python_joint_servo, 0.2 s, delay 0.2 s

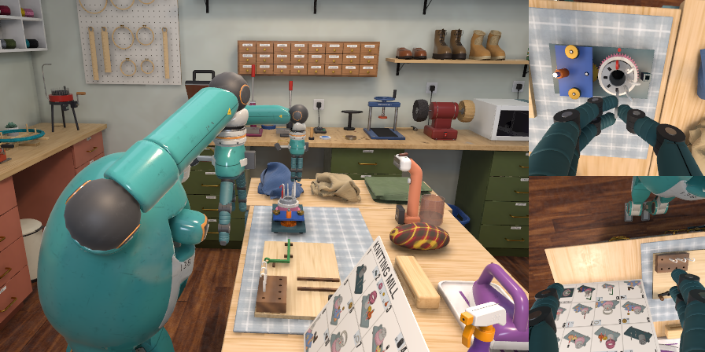R joints 119 88 -58 117 130 -112 -23, 307 -257 1218, 0 0 -100, 0 100 0, 126, tips 0 -75 146, 12 74 147, -12 74 147. L joints 87 102 -70 86 -74 93 99, 415 536 1053, -1 -2 -100, -7 100 -2, 0, tips 0 9 146, 12 -7 147, -12 -8 146. Torso joints 467. Base. Camera 435 -990 1540, -9 95 -30, 100 9 1
right.servo_j([2.074, 1.539, -1.020, 2.044, 2.274, -1.959, -0.403])
right.gripper.move(0.126)
right.move_thumb(0.000, -0.075, 0.146)
right.move_index(0.012, 0.074, 0.147)
right.move_middle(-0.012, 0.074, 0.147)
left.servo_j([1.516, 1.786, -1.230, 1.505, -1.288, 1.629, 1.733])
left.gripper.move(0.000)
left.move_thumb(0.000, 0.009, 0.146)
left.move_index(0.012, -0.007, 0.147)
left.move_middle(-0.012, -0.008, 0.146)
torso.move(0.467)
base.move(0.000, 0.000, 0.000)

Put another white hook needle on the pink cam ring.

left.servo_j([1.487, 1.780, -1.242, 1.505, -1.276, 1.596, 1.734])
left.move_thumb(0.000, 0.008, 0.145)
left.move_index(0.012, -0.005, 0.147)
left.move_middle(-0.012, -0.007, 0.147)
